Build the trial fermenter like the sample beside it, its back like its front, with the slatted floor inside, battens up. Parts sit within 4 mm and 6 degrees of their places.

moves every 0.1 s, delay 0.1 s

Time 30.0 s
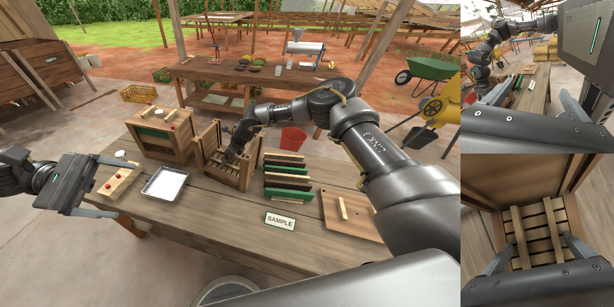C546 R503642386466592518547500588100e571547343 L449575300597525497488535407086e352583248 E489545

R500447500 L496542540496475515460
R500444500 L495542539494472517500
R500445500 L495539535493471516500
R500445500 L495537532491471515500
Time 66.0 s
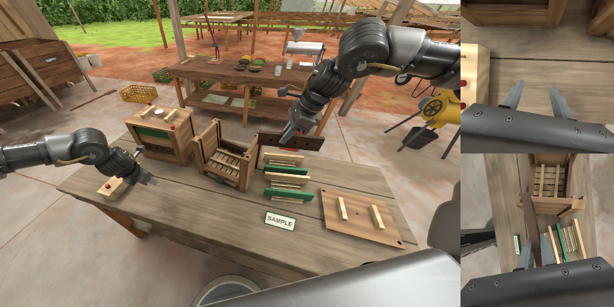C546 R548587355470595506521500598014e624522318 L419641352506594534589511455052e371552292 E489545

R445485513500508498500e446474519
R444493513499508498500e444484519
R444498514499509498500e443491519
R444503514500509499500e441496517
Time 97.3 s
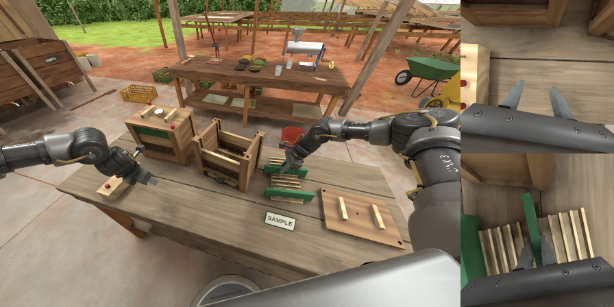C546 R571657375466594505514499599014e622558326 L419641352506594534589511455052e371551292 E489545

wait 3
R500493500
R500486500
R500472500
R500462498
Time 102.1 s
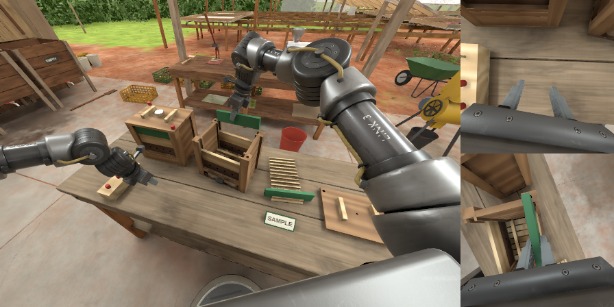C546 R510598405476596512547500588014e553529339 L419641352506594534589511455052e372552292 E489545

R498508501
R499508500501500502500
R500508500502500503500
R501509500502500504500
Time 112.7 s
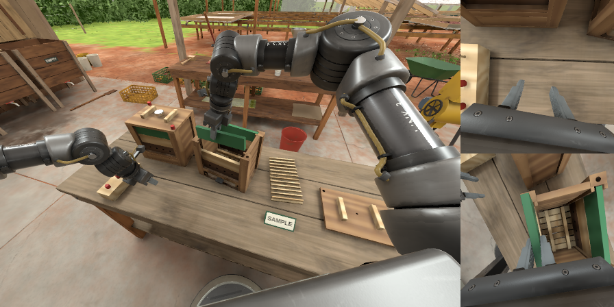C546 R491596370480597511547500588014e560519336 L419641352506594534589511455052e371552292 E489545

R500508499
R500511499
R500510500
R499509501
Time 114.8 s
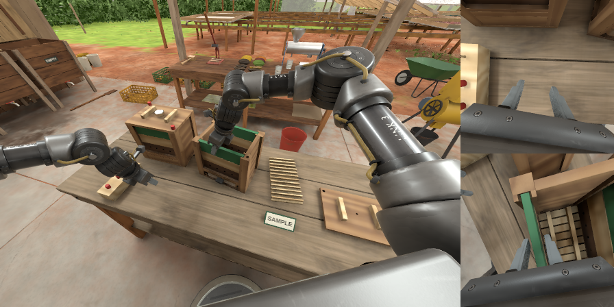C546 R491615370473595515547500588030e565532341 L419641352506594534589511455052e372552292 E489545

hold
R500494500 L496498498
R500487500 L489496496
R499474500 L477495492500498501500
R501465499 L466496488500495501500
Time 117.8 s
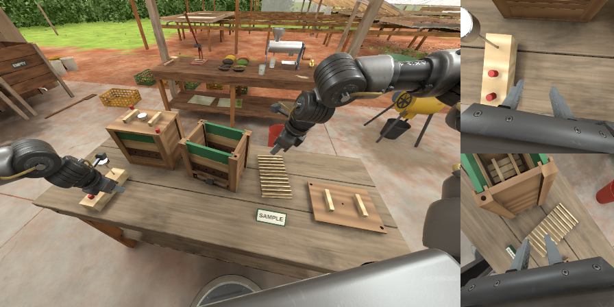C546 R548601356482594529558487580030e616523325 L387641342498594534594513468052e356552268 E489545

R501500499500501500500 L501500500 B500500441
B500500453
R498499499500500500500 B500500471
R498499500 L498500498
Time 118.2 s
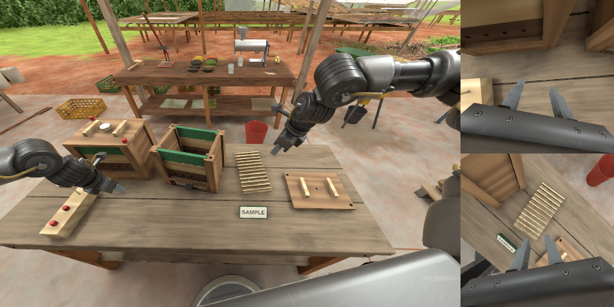C546 R548601356482594529559487580030e617523324 L387641343498594534594514468052e356552270 E489545

R497500501 L497500498
hold
hold
L501500500
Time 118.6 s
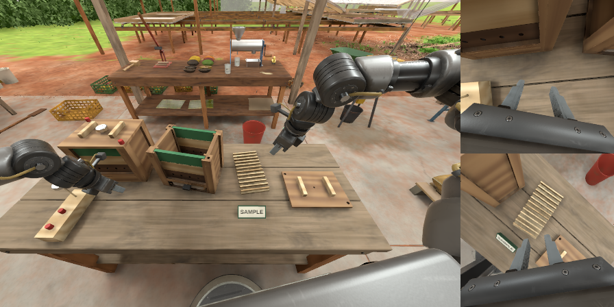C546 R548601357482594529559487580030e618523323 L387641342498594534594514468052e357552272 E489545

hold
hold
hold
hold
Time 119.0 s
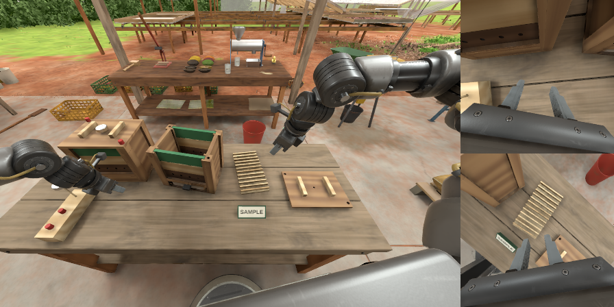C546 R548601357482594529559487580030e618523323 L387641342498594534594514468052e356552272 E489545

E505500
E522500
E544500
E557499
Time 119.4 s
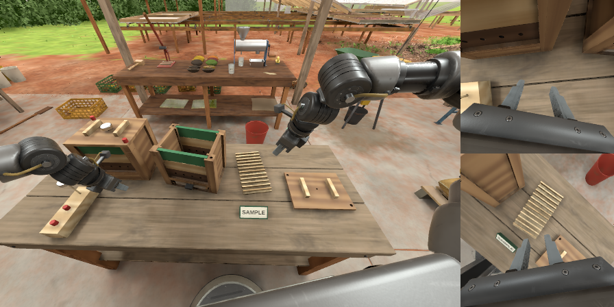C546 R553601355483594530562487577030e622523318 L392641347500594534592514464052e358552277 E492545

E548499
hold
hold
hold
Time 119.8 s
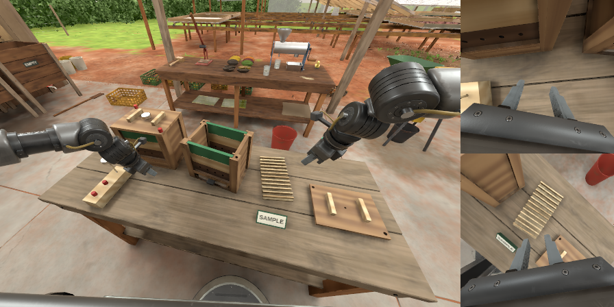C546 R575601344489594532575487565030e635523295 L415641366506594534584514447052e369552304 E502545

hold
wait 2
R506501497500500500520
R514503494500501500500
R527510489500504501500
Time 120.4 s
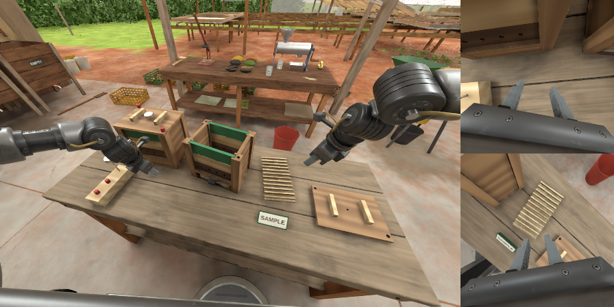C546 R576601343489594532576487564030e637523293 L416641366506594534584514447052e370552305 E503545

R537516484499508501500
R546522480499513501500
R550525479499517502500
R551527479499520503500e529523461
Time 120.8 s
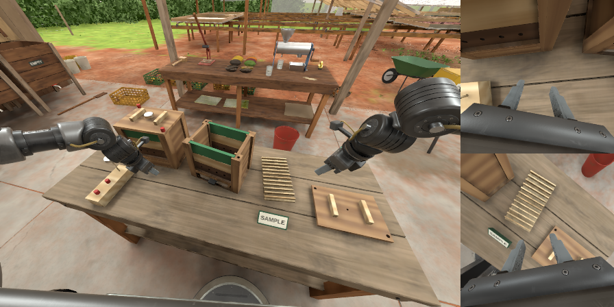C546 R589607337491594533582488556050e646529284 L416641367506594534584514447052e369552305 E503545

R551527479499523503500
R551527480499525503500
R552528480499525503500
R552529481499525503500
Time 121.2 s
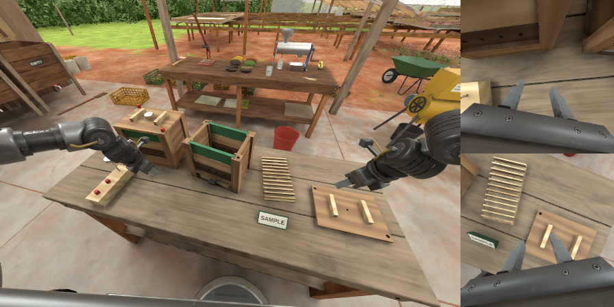C546 R610618329497594533596493529050e657540268 L416641367506594534584514447052e369552305 E503545

R551530481500525503500
R549530482500523503500
R548531483501520502500
R545533486501516501500
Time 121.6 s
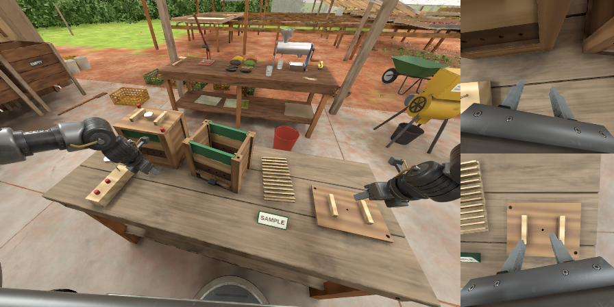C546 R630630321504595532600498495050e663549251 L416641366506594534584514447052e369552305 E503545

R538533490500513501500
R525526496500508501500
R513518500
R504509501501501500500
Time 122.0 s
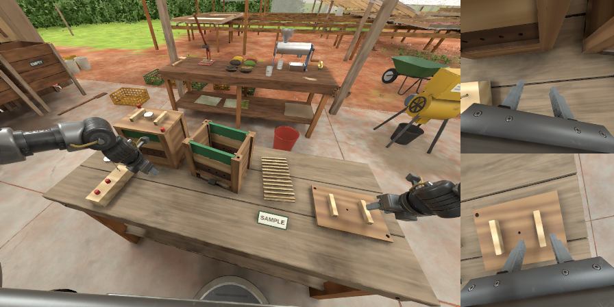C546 R645642317508595532597500477050e664555243 L416641367506594534584514447052e369552305 E503545

hold
hold
hold
hold
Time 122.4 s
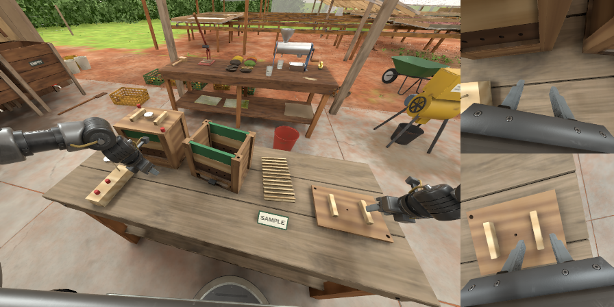C546 R646645317508594532597500476050e664555243 L416641367506594534584514447052e370552305 E503545

R501504502
R501509504
R501517506
R501524509499500500500
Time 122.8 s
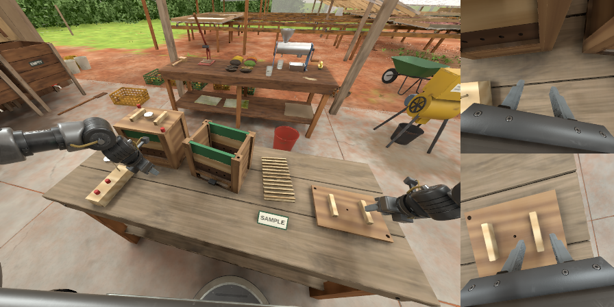C546 R647647318508594532597500476050e664555244 L416641367506594534584514447052e370552305 E503545

R502526509
R502523509
R501517506
R501511503
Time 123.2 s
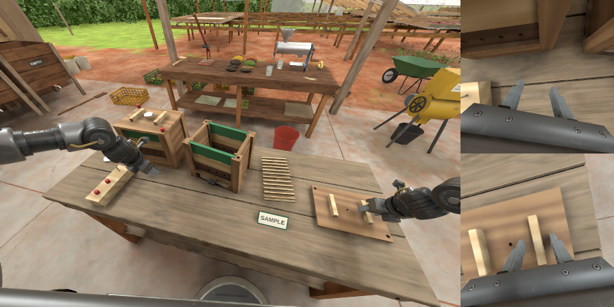C546 R647657321508595531597500476050e663557251 L416641366506594534584514447052e369552305 E503545

R500505501
hold
R500500500
R500500500500500500460
R500500500500500500460
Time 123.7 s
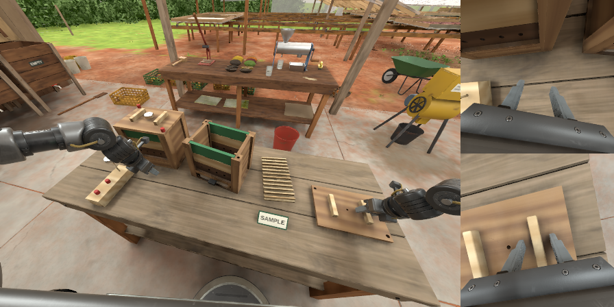C546 R647659322508595531597500476050e662558253 L416641367506594534584514447052e369552305 E503545

R500500500500500500460
R500500500500500500463
hold
hold
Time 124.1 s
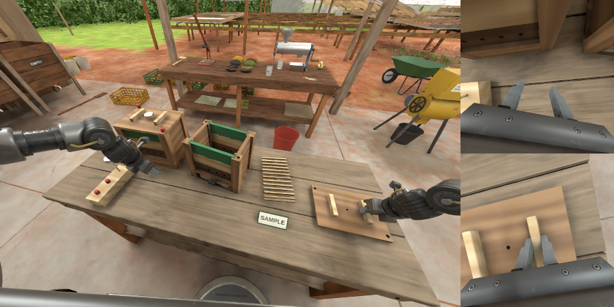C546 R647659322508595531597500476018e662558253 L416641367506594534584514447052e369552305 E503545

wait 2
R500493500
R500485500
R498470501501500500500
R494456501
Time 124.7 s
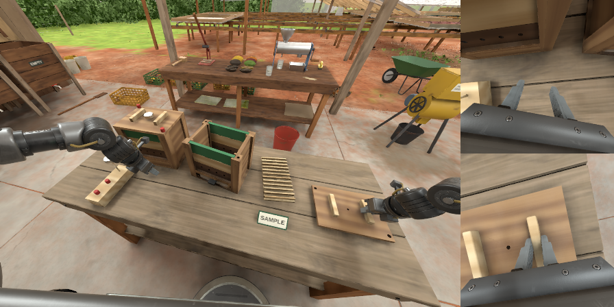C546 R648657322509595531597499476018e662557252 L416641366506594534584514447052e369552305 E503545

R488447503
R482444506
R474447509
R469450512500501501500e495479519
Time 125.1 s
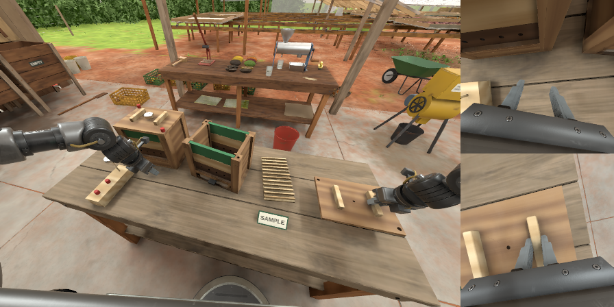C546 R644639323509594532597499476018e663553249 L416641367506594534584514447052e369552305 E503545

R463453513
R460455514500502501500
R455460514e485471537
R453463515500502501500e479459539
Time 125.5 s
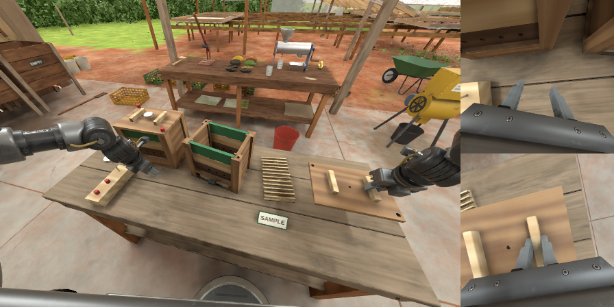C546 R631620327509595531597499474018e660544259 L416641366506594534584514447052e369552305 E503545

R452466516501502501500e473454539
R451468516501502501500e468451537
R451471515500502501500e465458536
R450472515500502501500e462463535
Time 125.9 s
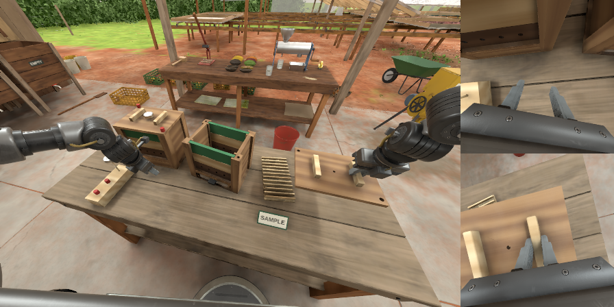C546 R612607334511594531596499471018e650527275 L416641366506594534584514447052e369552305 E503545

R449474515500502501500e458464533
R448476516501502501500e454463529
R448477516501503501500e453468527
R447479515501503501500e453475525
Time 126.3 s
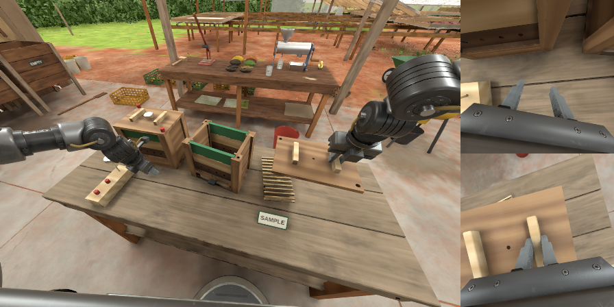C546 R592597341512595530595499467018e633512290 L416641366506594534584514447052e369552305 E503545

R446480515500502502500e452480523
R446482515500502502500e451482520
R445483515501503501500e446478515
R445485515501503501500e444480513
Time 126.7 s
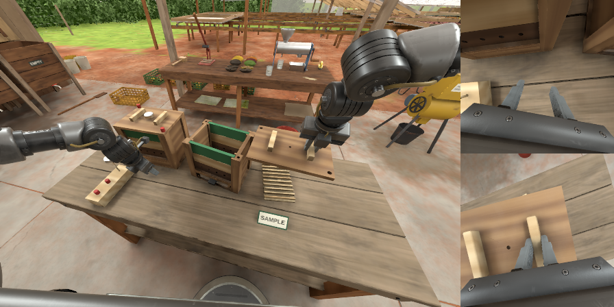C546 R571590347513595529593499463018e613502300 L416641366506594534584514447052e369552305 E503545

R444486515501502501500e445487512
R444488515501502501500e449494512
R444491515501502501500e448499512
R445493514e448501510
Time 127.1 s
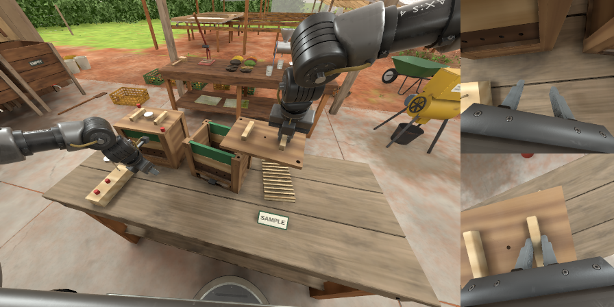C546 R549584354514595529592499460018e590497306 L416641366506594534584514447052e370552305 E503545

R445496514501501502500e448504508
R444498515501501502500e446507506
R445502515501501501500e445512505
R446507515e445517504
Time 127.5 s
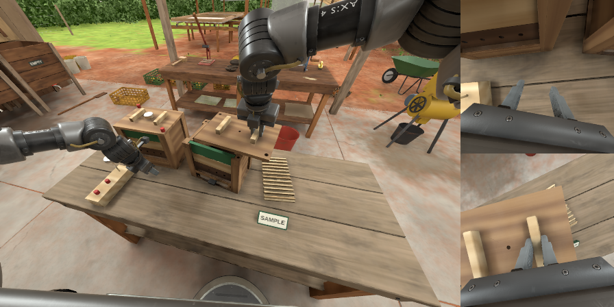C546 R527583360514595529591499458018e567498310 L416641366506594534584514447052e370552305 E503545

R453515513501500501500e452521504
R462521511e462522504
R478521507
R491516503
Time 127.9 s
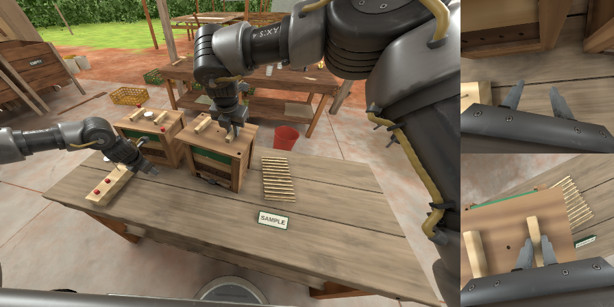C546 R508589366515595529590499457018e547506312 L416641366506594534584514447052e370552305 E503545

R500508500
hold
R501498500
hold
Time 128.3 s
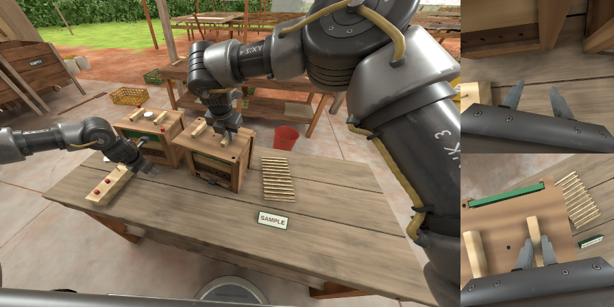C546 R505594367515595529590499457018e543510313 L416641366506594534584514447052e369552305 E503545

hold
R502499505501500502500
R506500511
R510501519501500502500
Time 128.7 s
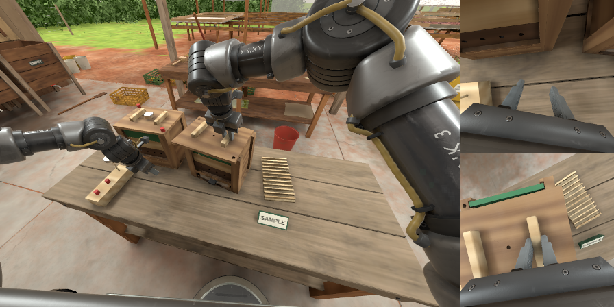C546 R505594367514595529590500457018e544510313 L416641366506594534584514447052e370552305 E503545

R511503523501500502500
R509505522
R507507517
R504508509
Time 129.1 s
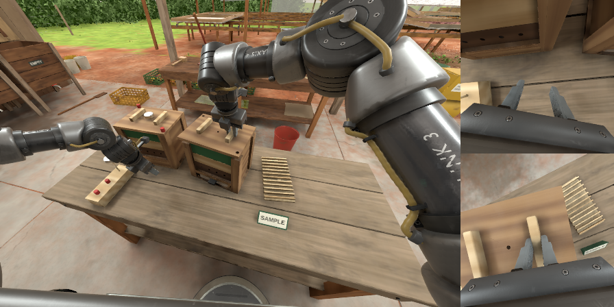C546 R509596376513595529590501457018e545514315 L416641366506594534584514447052e369552305 E503545

R502509504
R501508501
R500507500
R500506499
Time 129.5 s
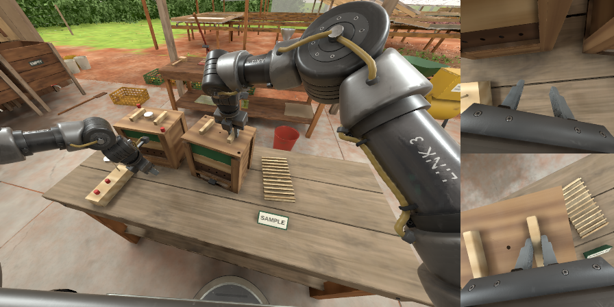C546 R510600378513595530590501457018e545517317 L416641366506594534584514447052e370552305 E503545

R500505499500500501522
R500503499
hold
hold
